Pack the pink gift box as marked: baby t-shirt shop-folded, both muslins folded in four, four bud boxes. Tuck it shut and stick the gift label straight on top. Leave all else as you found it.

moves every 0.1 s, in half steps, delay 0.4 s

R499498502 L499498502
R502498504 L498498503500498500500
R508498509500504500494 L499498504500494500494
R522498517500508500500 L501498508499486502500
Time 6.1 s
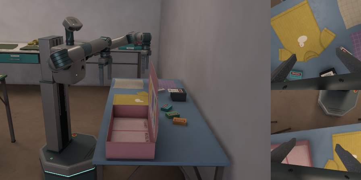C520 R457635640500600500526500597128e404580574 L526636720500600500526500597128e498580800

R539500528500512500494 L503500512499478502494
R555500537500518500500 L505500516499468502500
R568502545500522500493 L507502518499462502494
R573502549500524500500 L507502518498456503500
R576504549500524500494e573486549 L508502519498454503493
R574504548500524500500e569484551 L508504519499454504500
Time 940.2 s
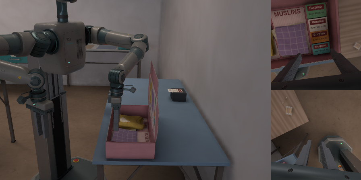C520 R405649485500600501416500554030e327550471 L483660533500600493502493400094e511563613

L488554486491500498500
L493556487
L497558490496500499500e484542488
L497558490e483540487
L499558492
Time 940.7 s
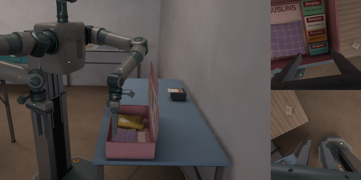C520 R405649485500600501416500554030e327550471 L481667531500599489502489401094e510568612

L499556492
L501552493
L499546494
L500536497
L498524499
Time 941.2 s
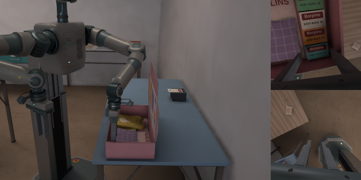C520 R405649485500600501416500554030e327550471 L480679528500599486502486401094e508577610

hold
hold
hold
L499498502
hold
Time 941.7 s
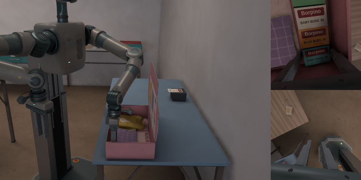C520 R405649485500600500416500554030e327550471 L480689526500599486502486401094e505584608

hold
L499498502500500500497
hold
L500498503500500500497
hold
L500498503500500500497
hold
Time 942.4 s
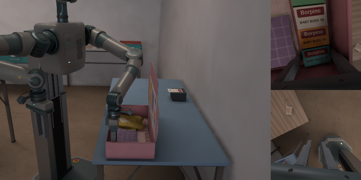C520 R405649485500600501416500554030e327550471 L480689526500599486502486401091e504585608

L498498503500500500497
hold
hold
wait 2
L500496503
L502496501
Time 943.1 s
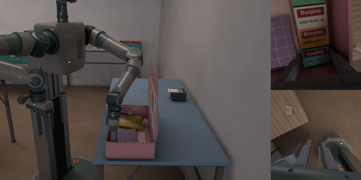C520 R405649485500600501416500554030e327550471 L480689526500599486502486401085e504585608

L504496501
L506496499
L506494499
L504494501
L504494501
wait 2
L500498503
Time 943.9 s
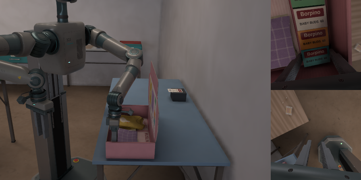C520 R405649485500600501416500554030e327550471 L481689526500599486502486401085e504585608

L500498503
hold
hold
L500498503500502500506
hold
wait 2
